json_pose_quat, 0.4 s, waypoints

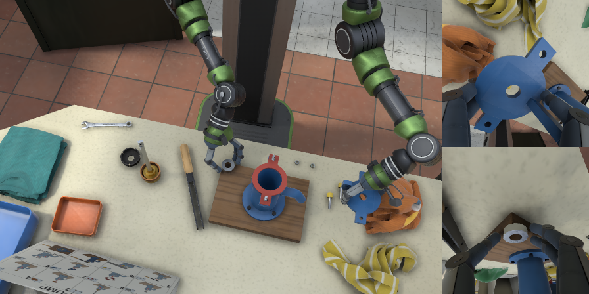R 462 -11 46, 35 32 -88, -67 74 0, 48, tips 0 -33 146, 12 32 147, -12 32 147. L 551 370 160, 12 -17 -98, 48 -85 20, 66, tips 0 43 143, 12 -41 145, -12 -39 145. Camera 1038 64 1277, -45 -8 -89, -18 98 1
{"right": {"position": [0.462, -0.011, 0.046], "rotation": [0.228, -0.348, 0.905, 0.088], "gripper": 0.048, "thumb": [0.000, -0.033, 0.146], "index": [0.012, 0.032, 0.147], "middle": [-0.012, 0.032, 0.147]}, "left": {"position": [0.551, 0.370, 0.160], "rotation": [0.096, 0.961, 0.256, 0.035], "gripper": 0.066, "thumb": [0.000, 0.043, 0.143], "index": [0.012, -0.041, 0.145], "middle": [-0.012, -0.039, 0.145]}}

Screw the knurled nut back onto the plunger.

{"right": {"position": [0.462, -0.011, 0.045], "gripper": 0.035, "thumb": [0.000, -0.028, 0.146], "index": [0.012, 0.026, 0.147], "middle": [-0.012, 0.025, 0.147]}, "left": {"position": [0.551, 0.370, 0.162], "rotation": [0.096, 0.961, 0.255, 0.036], "gripper": 0.051, "thumb": [0.000, 0.014, 0.137], "index": [0.012, -0.021, 0.143], "middle": [-0.012, -0.024, 0.144]}}
